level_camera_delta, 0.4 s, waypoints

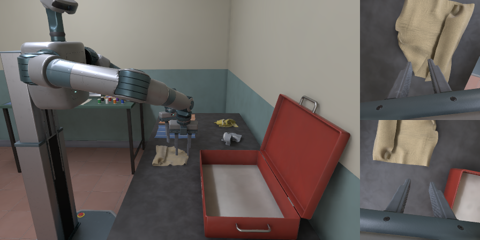R 7 528 1093, -3 99 14, 100 3 1, 44. L -49 551 1307, 3 100 -7, -93 0 -38, 38. Base. Camera 625, 0 31 95, 100 1 0

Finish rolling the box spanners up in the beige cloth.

R500500499500500500500 L495538486505477501501 B500500500
